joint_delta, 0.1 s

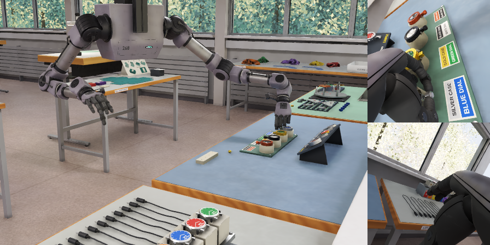R joints -42 22 135 -25 -22 55, 363 -300 190, 61 13 -78, 79 -16 59, 96, tips 15 -12 123, 26 105 124, 5 106 125, -16 106 122, -40 102 103. L joints 22 44 57 76 -76 -76, 474 560 33, 0 0 -100, -67 74 0, 1, tips 15 -34 108, 22 -56 109, 5 -44 66, -12 -42 59, -28 -39 53. Torso joints 547. Base. Camera 1823 -942 563, -80 55 -24, 57 82 1

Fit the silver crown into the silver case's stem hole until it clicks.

R500501500499500501500t500500500 L507499493497497498499t500496498i500502499m500500500r500500499l500500499 B500500500
